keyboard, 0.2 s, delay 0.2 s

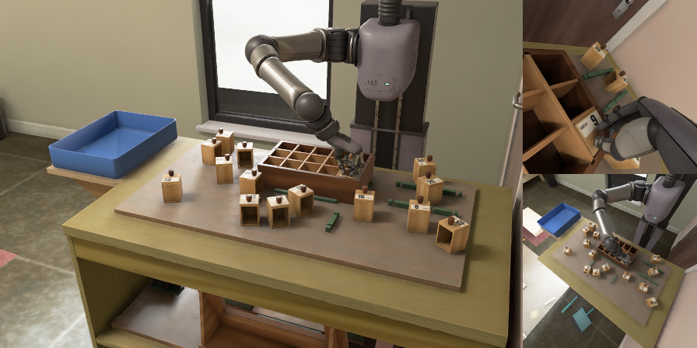R 204 623 1208, 1 100 -1, 98 -2 -21, 6, tips 13 30 104, 21 48 105, 5 48 105, -9 36 47. Base. Camera 721, -1 46 89, 100 3 0

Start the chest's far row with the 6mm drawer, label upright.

> r1 thumb -1 -10 3 index 0 5 1 middle 1 7 2
